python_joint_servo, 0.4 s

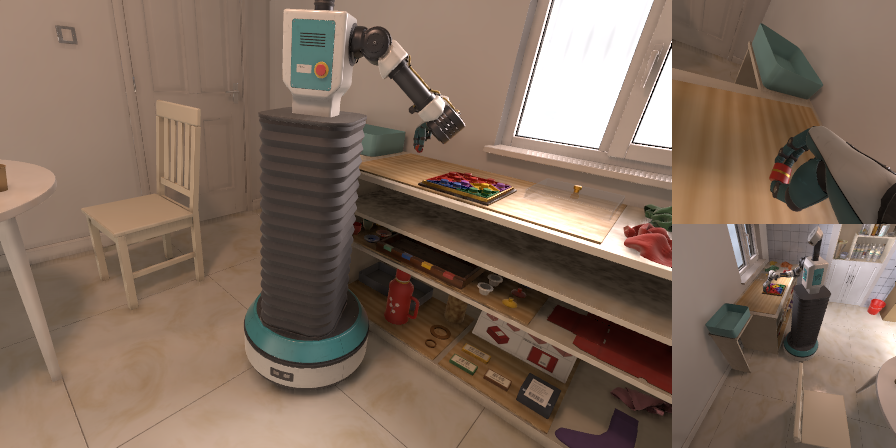R joints -7 50 119 50 -63 0, 417 -347 930, 2 1 -100, 93 38 2, 20, tips 15 28 124, 24 63 126, 6 64 125, -10 43 56, -22 42 51. Torso joints 408. Base. Camera -1225 -424 1215, 89 24 -40, 29 -96 7
arm.servo_j([-0.128, 0.870, 2.080, 0.879, -1.101, 0.004])
arm.gripper.move(0.020)
arm.move_thumb(0.015, 0.028, 0.124)
arm.move_index(0.024, 0.063, 0.126)
arm.move_middle(0.006, 0.064, 0.125)
arm.move_ring(-0.010, 0.043, 0.056)
arm.move_little(-0.022, 0.042, 0.051)
torso.move(0.408)
base.move(0.000, 0.000, 0.000)

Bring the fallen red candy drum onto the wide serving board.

arm.servo_j([-0.070, 0.723, 1.832, 0.878, -1.038, -0.245])
arm.gripper.move(0.005)
arm.move_thumb(0.017, 0.038, 0.122)
arm.move_index(0.023, 0.056, 0.124)
arm.move_middle(0.006, 0.060, 0.123)
arm.move_ring(-0.011, 0.042, 0.056)
arm.move_little(-0.021, 0.041, 0.051)
